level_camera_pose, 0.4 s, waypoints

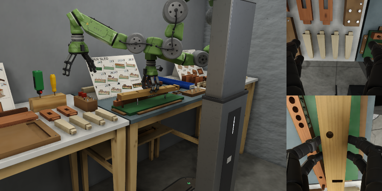R 47 339 1331, -1 100 0, 59 0 -81, 43, tips 18 -29 146, 18 31 146, -18 30 146, -18 -29 146. L -319 193 1117, 0 100 0, 73 0 68, 126, tips 18 74 147, 18 -74 147, -18 -74 147, -18 74 147. Base. Camera 436, 0 27 96, 100 -1 0
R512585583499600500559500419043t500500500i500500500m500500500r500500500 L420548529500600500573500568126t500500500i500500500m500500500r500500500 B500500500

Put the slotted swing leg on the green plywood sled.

R512587583499600500559500419028t500526490i500462484m500462483r500538484
